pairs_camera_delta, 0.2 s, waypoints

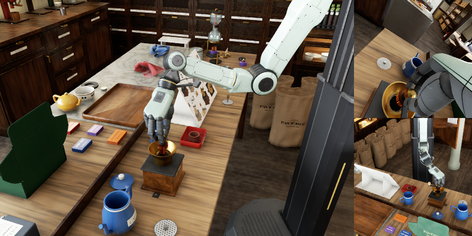R -52 61 1056, 0 86 51, -49 45 -75, 17, tips 19 37 148, 31 73 150, 8 73 150, -13 50 69. Base. Camera 817, 0 -86 -52

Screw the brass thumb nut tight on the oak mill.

position x=+0 y=+0 z=-1 rotation rx=+0.0 ry=+15.4 rz=+9.3 grip=-15 thumb thumb_x=+2 thumb_y=+14 thumb_z=-4 index index_x=-2 index_y=-7 index_z=-2 middle middle_x=+1 middle_y=-6 middle_z=-2 ring ring_x=+0 ring_y=+1 ring_z=-1 | base forward=+0 left=+0 turn_left=+0.0
